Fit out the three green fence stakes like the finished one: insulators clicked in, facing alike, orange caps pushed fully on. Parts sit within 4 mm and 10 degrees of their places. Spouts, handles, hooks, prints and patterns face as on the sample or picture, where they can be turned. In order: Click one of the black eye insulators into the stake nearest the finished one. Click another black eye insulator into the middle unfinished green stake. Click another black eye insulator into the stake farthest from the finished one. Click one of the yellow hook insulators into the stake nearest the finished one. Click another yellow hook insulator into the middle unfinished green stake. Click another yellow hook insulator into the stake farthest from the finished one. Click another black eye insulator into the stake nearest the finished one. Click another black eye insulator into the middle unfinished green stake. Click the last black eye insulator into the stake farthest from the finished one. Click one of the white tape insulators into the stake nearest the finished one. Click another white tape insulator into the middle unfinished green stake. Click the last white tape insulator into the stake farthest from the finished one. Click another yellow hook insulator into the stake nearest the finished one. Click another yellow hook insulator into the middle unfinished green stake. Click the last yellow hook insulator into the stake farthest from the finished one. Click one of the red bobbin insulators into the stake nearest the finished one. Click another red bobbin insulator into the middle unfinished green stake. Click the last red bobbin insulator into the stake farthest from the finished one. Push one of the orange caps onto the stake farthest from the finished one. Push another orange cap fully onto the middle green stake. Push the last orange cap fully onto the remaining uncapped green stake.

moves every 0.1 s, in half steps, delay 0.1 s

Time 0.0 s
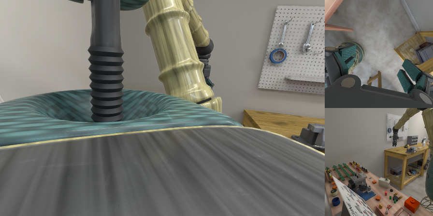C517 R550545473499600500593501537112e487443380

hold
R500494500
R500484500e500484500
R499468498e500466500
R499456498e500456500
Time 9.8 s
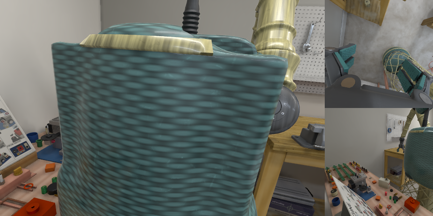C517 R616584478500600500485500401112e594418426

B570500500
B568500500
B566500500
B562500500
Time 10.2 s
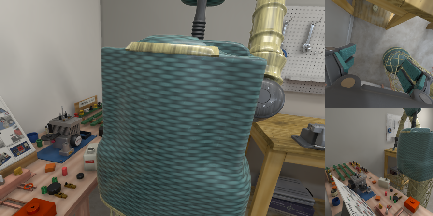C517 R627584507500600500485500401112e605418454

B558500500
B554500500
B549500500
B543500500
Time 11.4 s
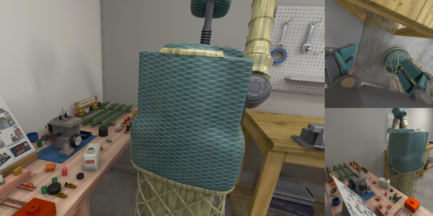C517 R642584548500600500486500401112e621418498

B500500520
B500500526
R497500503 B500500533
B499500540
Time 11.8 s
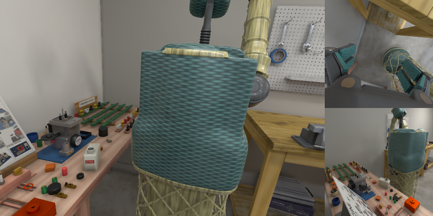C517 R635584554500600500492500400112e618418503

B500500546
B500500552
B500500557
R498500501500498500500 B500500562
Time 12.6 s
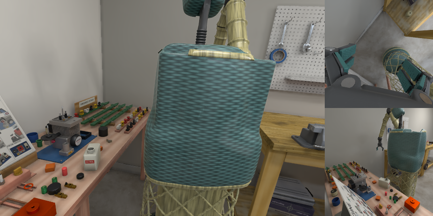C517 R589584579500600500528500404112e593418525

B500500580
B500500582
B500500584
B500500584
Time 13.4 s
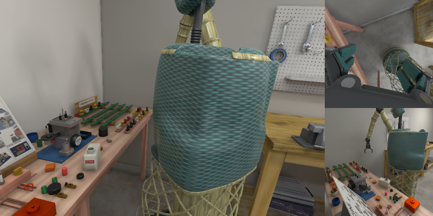C517 R517584586500600500571500429112e546418539

B500500580
B500500577
B500500573
B500500569
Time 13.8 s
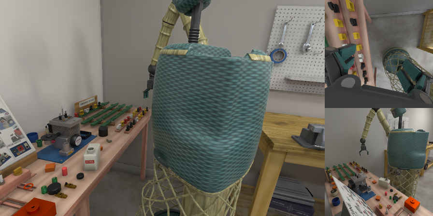C517 R483584576500600500585500448112e523418538

B500500564
B500500560
B500500555
B500500550
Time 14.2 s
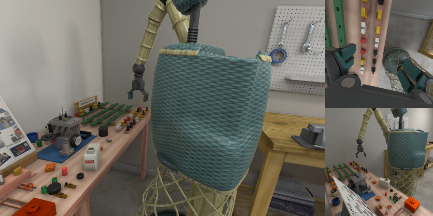C517 R458584562500600500594500465112e504418532

B500500544
B500500537
B500500530
R503500501 B500500524
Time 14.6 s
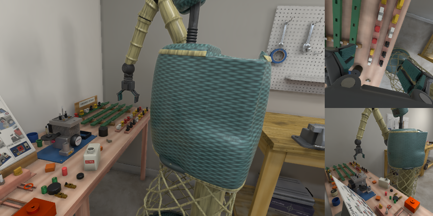C517 R444584551500600500597500477112e492418526

B500500517
R503500501500502500500 B500500510
hold
hold
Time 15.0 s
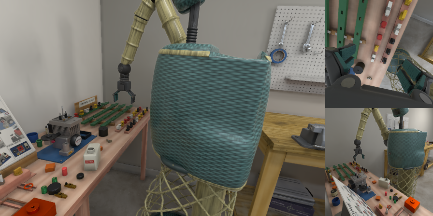C517 R439584546500600500598500481112e487418523

R505504521500500500493
R508508548500500500479
R513514576
R517518594500500500485
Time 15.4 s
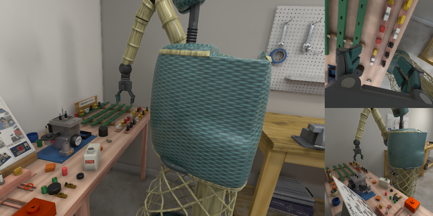C517 R440585554500600500598500481091e487419527

R519520601
R518520604500502500484
R518520604
R517518602502500499484e514526571
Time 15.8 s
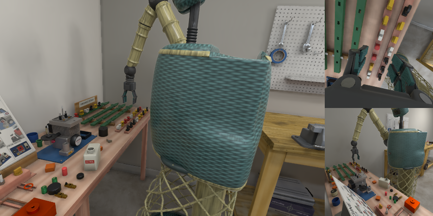C517 R444590576500600499598500480063e489423543

R518518604
R518518604502502499489
R517520602
R518520604
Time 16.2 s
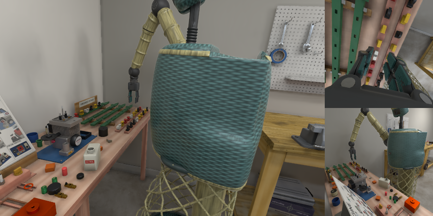C517 R448594598500600499598500480041e493429559

R518522604
R517526600
R514544586e510550568
R510564568e499560566
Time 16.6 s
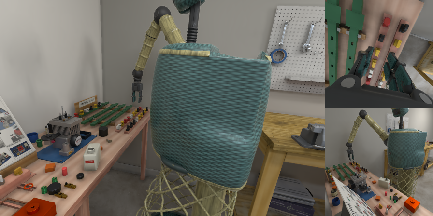C517 R453600620500600499598499480040e496438574

R505576540e483560550
R501576515e472554535
R497560499e474542523
R499542496e480530515
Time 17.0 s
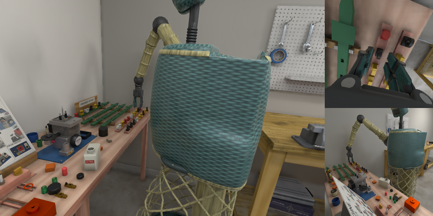C517 R454616628501600499598499479040e494450586

R501524497501500502500e488518508
R499512498e495508504
R499504498
R499502498
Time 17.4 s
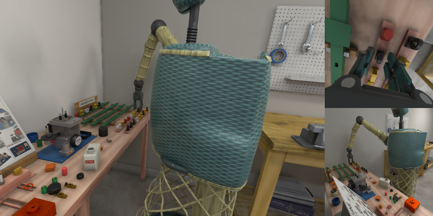C517 R454621628500600500598500479040e491455588

hold
hold
hold
R501502502
R502504506500500500496
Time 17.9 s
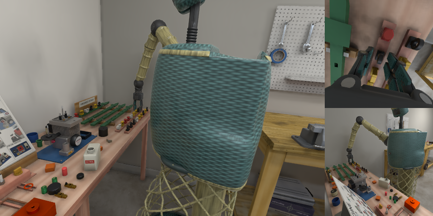C517 R454622628500600500598500479040e491455588

hold
hold
hold
R501498497500500500496
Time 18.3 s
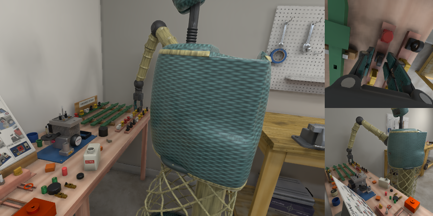C517 R454622629500600500598500479036e491456589

hold
R500500500500500500468
hold
hold
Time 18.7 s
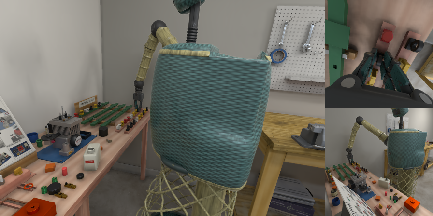C517 R454622629500600500598500479010e491456589

hold
R500496500
R500476500
R499450498
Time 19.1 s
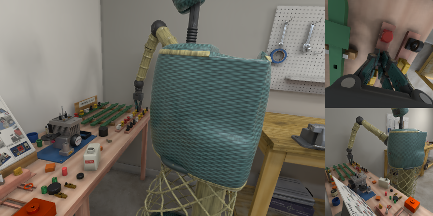C517 R454622629500600500598500479009e491456589

R493422498
R480408498
R449420498
R419446498e473488469
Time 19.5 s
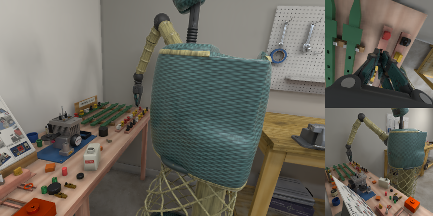C517 R451605629499600500598500480009e496446583

R399476500e453512480
R393494502e443526488
R392500500e442532490
R391500497e441536488
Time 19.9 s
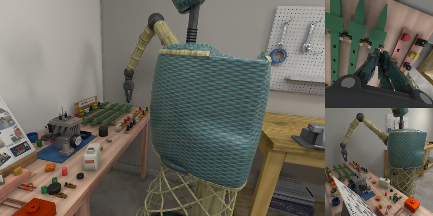C517 R429600629501600499598499480009e486447578

R389500497e441538488
R390500499e441542488
R392504499e441546488
R398512498e444552489
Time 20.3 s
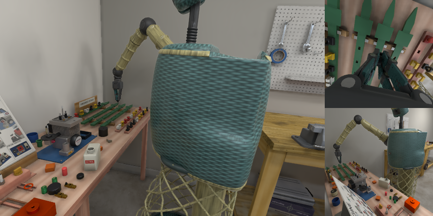C517 R405600629501600499598499479009e473456575

R418528500e451554498
R442544498e459554503
R470548499e475542506
R492542501e487530506
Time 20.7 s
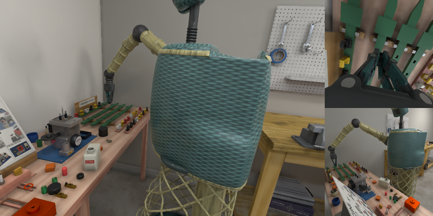C517 R389607629501600499598499479009e462468574

R502524499e496516506
R504512499e499506504
R502504499e499502503
Re498502501
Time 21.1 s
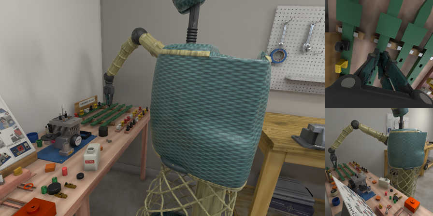C517 R389612629500600500598500479009e460472575

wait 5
R499498498
hold
hold
hold
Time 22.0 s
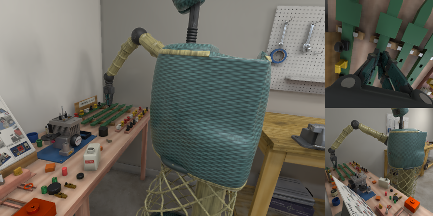C517 R389612629500600500598500479009e459472575

R502502499
R502504499
R499508498
R499510498500500500508
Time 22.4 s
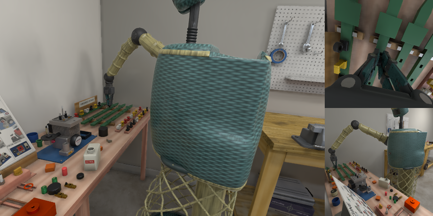C517 R389613629500600500598500479009e459473575

R499514498
R500514500
R502510499
hold
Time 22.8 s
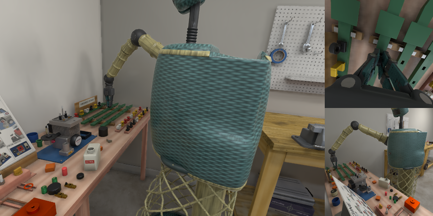C517 R389616629500600500598500479009e458475575

R499502498
hold
R499504498
R499516498
R499532498
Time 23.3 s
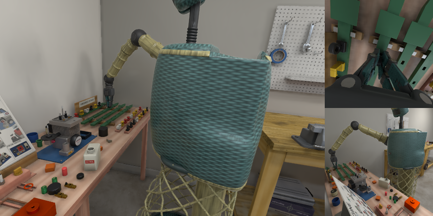C517 R389616629500600500598500479009e458475576

R499546498
R500556500
R500556500
R500552500
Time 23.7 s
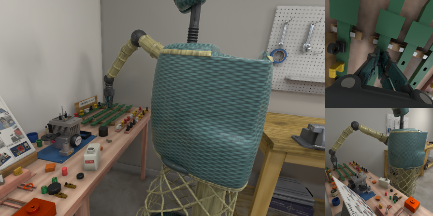C517 R389617629500600500598500479009e457477576

R500526500
R500500500
R500494500
hold
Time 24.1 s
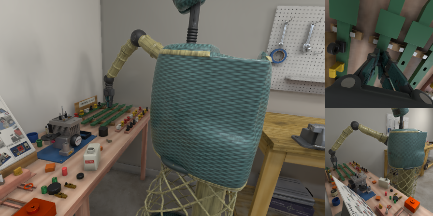C517 R389617629500600500598500480009e458475575

R499492498
R500492500
R499498498
hold
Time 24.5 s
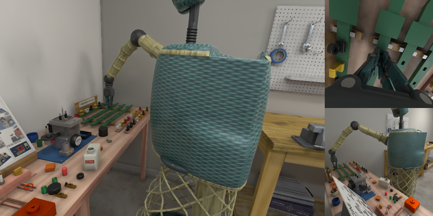C517 R389617629500600499598500480009e458475575

hold
hold
R502498499500500500531
hold
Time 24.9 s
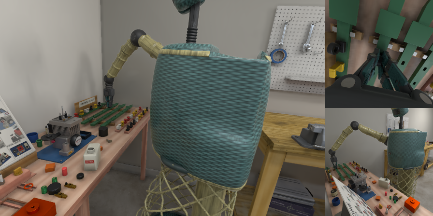C517 R389617629500600499598500480009e458475575

hold
hold
hold
R499480498
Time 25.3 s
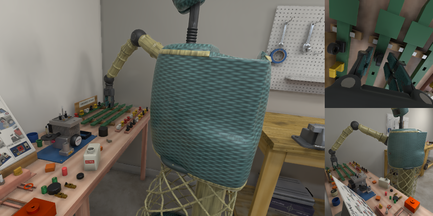C517 R390617629500600499598500480040e458475575

R502456499
R523442501
R550442504
R575460510
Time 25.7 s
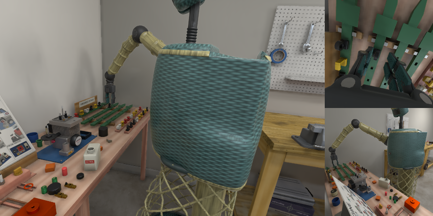C517 R391609629500600500598500480041e461469574

R595484512
R601498512
R604498514
R603498512e560468520
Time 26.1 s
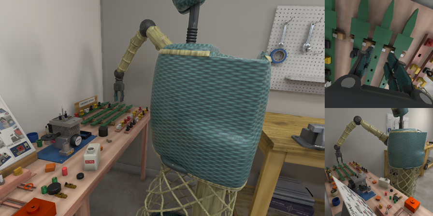C517 R410604632499600500598500480041e473458577

R601498512e560470520
R601500512e559472518
R601500512e559474518
R603500512e561476517
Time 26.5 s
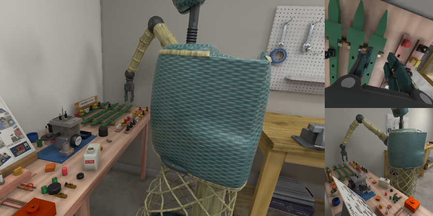C517 R435604635499600500598501480041e486451581

R603498512501502497500e560476516
R603500512e560480516
R601502512e560484516
R597516512e553494520
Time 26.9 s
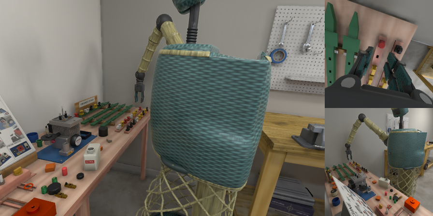C517 R458604637500600500598500479040e500446585

R586532511500500500500e541508526
R558552508
R526564502
R504560499
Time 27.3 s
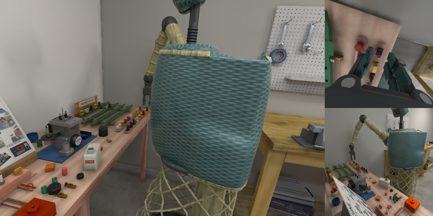C517 R474613639499600500598500479041e509448591

R499546498
R499526498
R501512497
R499504498
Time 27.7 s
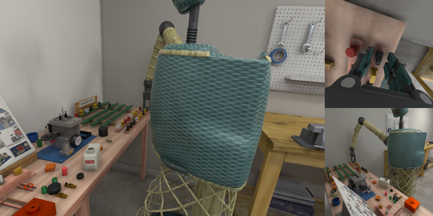C517 R474622639500600500598500479041e505455596

hold
R500500500
hold
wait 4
R497498499
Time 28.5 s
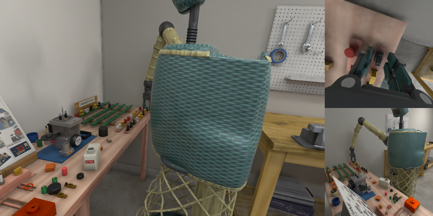C517 R474622640500600500598500479041e505456596

hold
hold
hold
R499500498500500500460
hold
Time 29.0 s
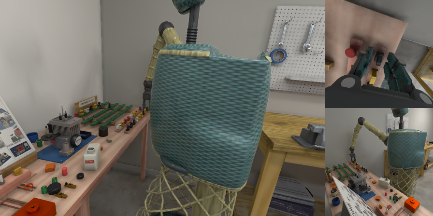C517 R474622639500600500598500479041e505456596

R500498500
hold
hold
hold
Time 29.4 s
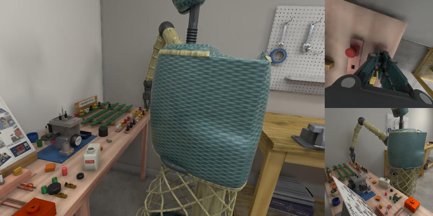C517 R474622640500600500598500479009e505456596

R499490498
R501466497
R497440497
R490414495
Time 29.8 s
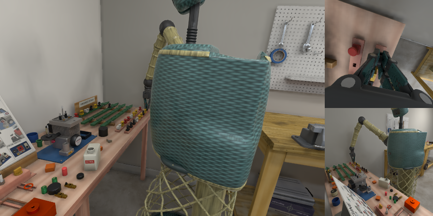C517 R474618640500600500598500479009e506454595

R470410491e513446458
R435428484e486462458
R411458479e454486465
R395482476e437504471
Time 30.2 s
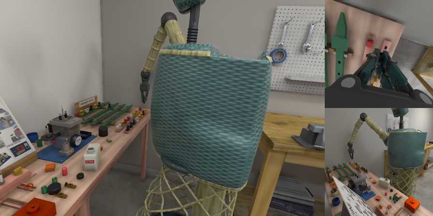C517 R464601637500600500598500479009e507443586

R390496476e434514478
R392500475e434520480
R392500475e436522479
R390500474e438524479
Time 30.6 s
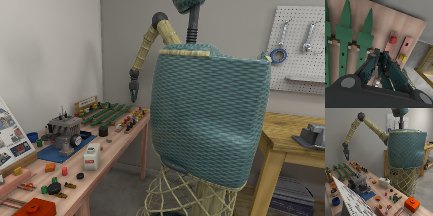C517 R440600632501600500598499479009e493445580

R390500476
R392504475
R403514476
R422532482
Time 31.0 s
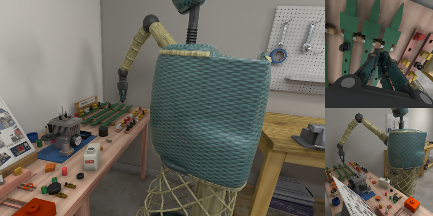C517 R420601628500600500598499479009e478451575

R447546488501498502500
R477548495
R496538499
R502522499
